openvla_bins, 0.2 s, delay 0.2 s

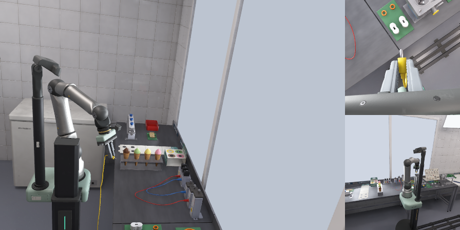R -312 204 1484, 20 95 23, -35 29 -89, 12. Base. Camera 1188, 13 -93 -35

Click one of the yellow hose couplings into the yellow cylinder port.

128 128 128 128 128 128 1 128 128 128
